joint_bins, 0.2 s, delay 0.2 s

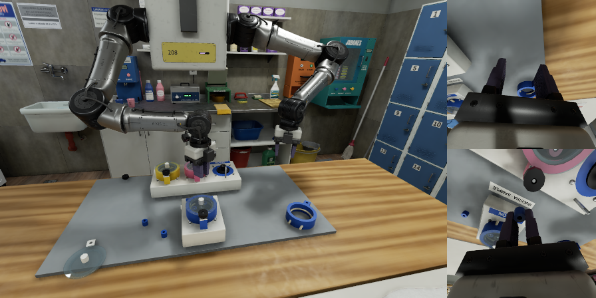R joints 46 16 -84 97 47 -88 42, 387 10 134, 0 0 -100, -62 79 0, 16. L joints 52 71 -97 121 54 -62 36, 316 348 150, 0 0 -100, 42 91 0, 50. Torso joints 574. Base. Camera 1000 -37 504, -89 18 -42, 19 98 2

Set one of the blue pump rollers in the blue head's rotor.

124 109 123 122 124 122 133 1 128 128 128 128 128 128 128 135 128 128 128 128
